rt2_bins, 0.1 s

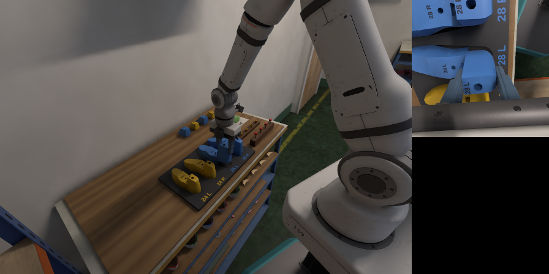R 154 -412 110, 0 0 -100, -35 94 0, 43. Base. Camera 462 78 589, -34 -74 -58, -88 47 -8

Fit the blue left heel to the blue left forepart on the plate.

0 128 128 125 128 128 128 185 128 128 128
